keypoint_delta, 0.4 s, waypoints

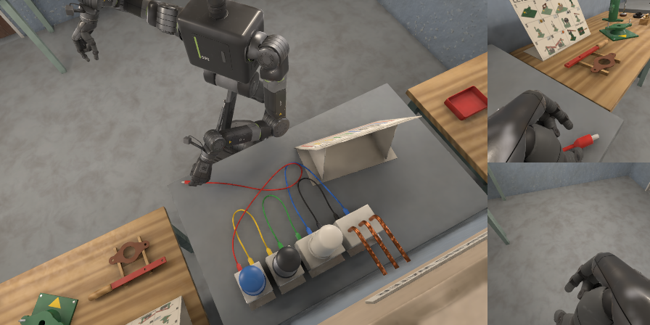R -659 879 875, 16 82 -55, -95 27 14, 16, tips 15 25 124, 15 69 126, 7 44 74, -10 40 66, -22 39 60. L -301 1198 476, -51 86 4, 8 0 100, 16, tips 15 -25 124, 15 -69 126, 6 -44 74, -10 -40 66, -22 -39 60. Base. Camera 2089, -6 91 41, 100 6 0

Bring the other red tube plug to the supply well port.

R500500500505499499496501501t500500500i500500500m500500500l500500500 L483540499500500494502500503t500500500i500500499m500500500r500500499l500500500 B500500500
